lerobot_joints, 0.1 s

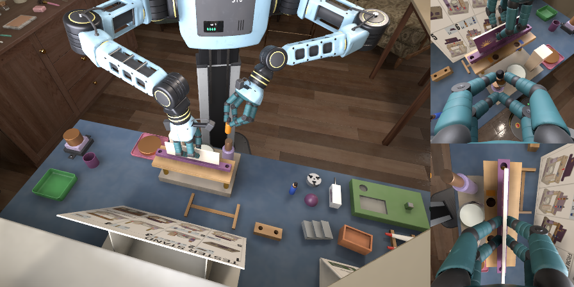R joints 96 43 -104 97 -86 69 -108, 516 -145 189, 10 15 -98, 95 -32 5, 0, tips 19 -5 130, 19 10 131, -19 8 131, -19 -6 130. L joints 85 45 -97 128 -124 48 -52, 429 -11 219, 37 -56 -74, -83 -56 0, 8, tips 19 9 130, 19 -15 130, -19 -10 128, -19 -1 127. Torso joints 755. Base. Camera 982 -117 792, -63 6 -77, 10 100 0
{"right_j1.pos": 96.1, "right_j2.pos": 42.5, "right_j3.pos": -104.0, "right_j4.pos": 96.9, "right_j5.pos": -86.3, "right_j6.pos": 69.4, "right_j7.pos": -107.9, "right_grip.pos": 0, "right_thumb_x.pos": 18.6, "right_thumb_y.pos": -4.9, "right_thumb_z.pos": 130.4, "right_index_x.pos": 18.6, "right_index_y.pos": 9.5, "right_index_z.pos": 130.8, "right_middle_x.pos": -18.6, "right_middle_y.pos": 8.3, "right_middle_z.pos": 130.5, "right_ring_x.pos": -18.6, "right_ring_y.pos": -6.3, "right_ring_z.pos": 130.0, "left_j1.pos": 84.9, "left_j2.pos": 44.8, "left_j3.pos": -97.0, "left_j4.pos": 127.9, "left_j5.pos": -124.2, "left_j6.pos": 48.1, "left_j7.pos": -51.5, "left_grip.pos": 7, "left_thumb_x.pos": 19.0, "left_thumb_y.pos": 9.2, "left_thumb_z.pos": 130.4, "left_index_x.pos": 18.6, "left_index_y.pos": -15.1, "left_index_z.pos": 130.5, "left_middle_x.pos": -18.6, "left_middle_y.pos": -10.5, "left_middle_z.pos": 128.5, "left_ring_x.pos": -18.6, "left_ring_y.pos": -0.7, "left_ring_z.pos": 127.0, "t1.pos": 754.7, "forward.pos": 0.0, "left.pos": 0.0, "turn_left.pos": 0.0}

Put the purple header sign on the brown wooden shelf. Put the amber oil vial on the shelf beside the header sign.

{"right_j1.pos": 95.6, "right_j2.pos": 42.4, "right_j3.pos": -104.2, "right_j4.pos": 96.7, "right_j5.pos": -86.7, "right_j6.pos": 68.8, "right_j7.pos": -108.0, "right_grip.pos": 0, "right_thumb_x.pos": 18.6, "right_thumb_y.pos": 16.1, "right_thumb_z.pos": 118.4, "right_index_x.pos": 18.6, "right_index_y.pos": -25.5, "right_index_z.pos": 106.8, "right_middle_x.pos": -18.6, "right_middle_y.pos": -24.3, "right_middle_z.pos": 108.9, "right_ring_x.pos": -18.6, "right_ring_y.pos": 24.1, "right_ring_z.pos": 109.4, "left_j1.pos": 84.9, "left_j2.pos": 44.8, "left_j3.pos": -97.0, "left_j4.pos": 127.9, "left_j5.pos": -124.2, "left_j6.pos": 48.1, "left_j7.pos": -51.5, "left_grip.pos": 0, "left_thumb_x.pos": 19.0, "left_thumb_y.pos": -11.2, "left_thumb_z.pos": 120.1, "left_index_x.pos": 18.6, "left_index_y.pos": 19.5, "left_index_z.pos": 108.7, "left_middle_x.pos": -18.6, "left_middle_y.pos": 15.8, "left_middle_z.pos": 112.9, "left_ring_x.pos": -18.6, "left_ring_y.pos": -23.1, "left_ring_z.pos": 110.1, "t1.pos": 754.7, "forward.pos": 0.1, "left.pos": 0.1, "turn_left.pos": 0.0}
